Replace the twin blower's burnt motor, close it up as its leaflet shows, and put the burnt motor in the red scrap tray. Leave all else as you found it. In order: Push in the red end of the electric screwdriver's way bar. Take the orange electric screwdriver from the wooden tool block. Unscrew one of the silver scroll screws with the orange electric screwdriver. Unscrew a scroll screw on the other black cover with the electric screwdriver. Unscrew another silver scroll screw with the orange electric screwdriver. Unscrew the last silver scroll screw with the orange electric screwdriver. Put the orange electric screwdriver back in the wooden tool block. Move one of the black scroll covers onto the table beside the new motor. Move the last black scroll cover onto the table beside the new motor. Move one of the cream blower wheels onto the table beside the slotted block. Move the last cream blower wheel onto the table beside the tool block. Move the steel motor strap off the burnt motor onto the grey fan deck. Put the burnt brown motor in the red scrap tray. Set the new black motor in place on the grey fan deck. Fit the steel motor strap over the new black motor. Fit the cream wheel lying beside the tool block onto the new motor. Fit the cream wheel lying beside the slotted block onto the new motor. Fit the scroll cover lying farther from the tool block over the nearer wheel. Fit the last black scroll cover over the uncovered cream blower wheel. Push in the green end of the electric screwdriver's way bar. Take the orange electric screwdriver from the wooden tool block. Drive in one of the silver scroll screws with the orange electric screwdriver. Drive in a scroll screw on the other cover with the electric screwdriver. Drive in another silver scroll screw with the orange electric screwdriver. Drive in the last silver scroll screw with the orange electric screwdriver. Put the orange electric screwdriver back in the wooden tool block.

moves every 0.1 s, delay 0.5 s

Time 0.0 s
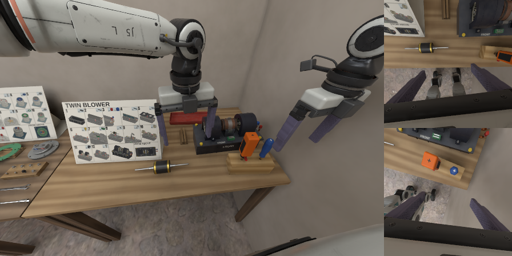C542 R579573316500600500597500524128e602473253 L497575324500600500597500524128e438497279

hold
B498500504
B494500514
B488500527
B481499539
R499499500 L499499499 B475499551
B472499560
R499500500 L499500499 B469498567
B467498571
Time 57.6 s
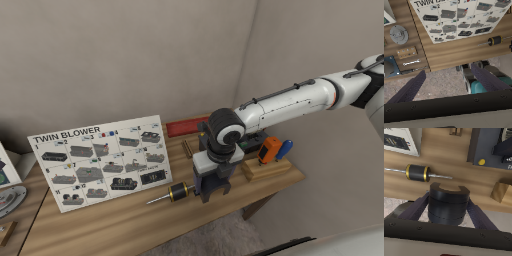C541 R517613302500600501594499534097e589524312 L406545275500600500597500524128e371506216

R500506500
hold
hold
hold
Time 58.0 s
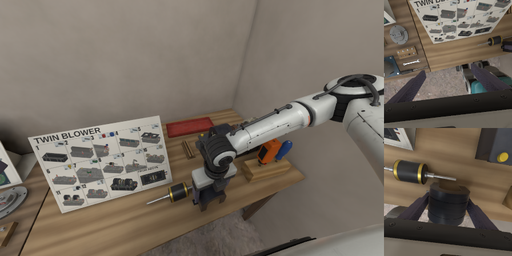C542 R517629302500600501594500535097e586533314 L406546275500600500597500524128e370506216

hold
hold
hold
R500494500
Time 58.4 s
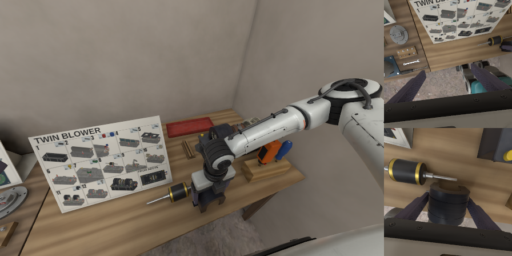C541 R517631302500600500594500535114e585535314 L406545275500600500597500524128e370506216

R500487500
R500475500
R501465500e506478496
R500456500e506472494
R500451501500501500500
R502452507500506500500
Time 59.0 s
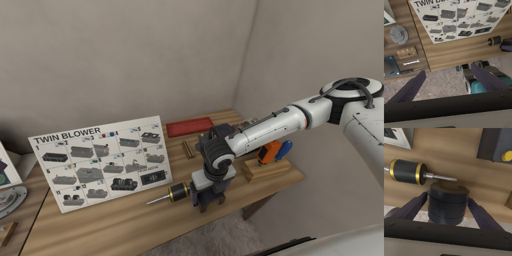C542 R517630302500600501594500535114e585535314 L406545275500600500597500524128e370506216

R504457512500510499500
R506468517499514499500
R506479521499517500500
R507488523500518500500
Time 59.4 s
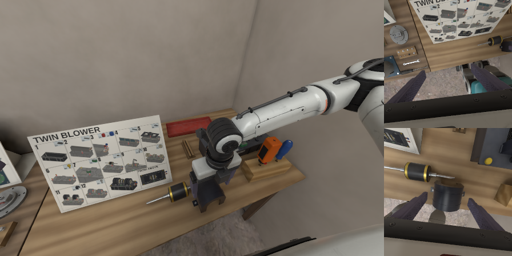C542 R517612302499600501594500535114e588525312 L406544275500600500597500524128e371505216

R507493522500517500500
R507495522500517500500
R507495522500518500503e503495497
R507496522500518500500
